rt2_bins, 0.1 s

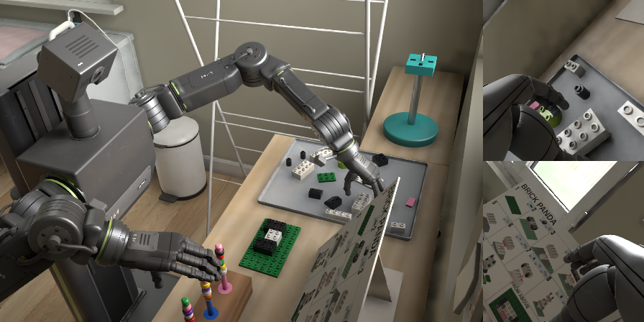R 470 -280 286, 31 14 -94, 85 40 34, 81, tips 13 -10 103, 18 89 104, 3 90 105, -11 90 102, -24 88 86. L 643 244 42, 0 0 -100, -99 10 0, 57, tips 13 -5 104, 20 -74 106, 5 -74 105, -8 -34 55, -18 -33 50. Base. Camera 771 -652 854, -36 70 -61, 91 40 -8

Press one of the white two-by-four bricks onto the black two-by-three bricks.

0 128 128 128 128 128 128 0 128 128 128 128 128 128 128 128 128 128 128 128 128 128 128 128 129 124 128 128 128 109 128 128 128 128 128 128 128 128 128 128 128 128 128 128 128 128 128 128
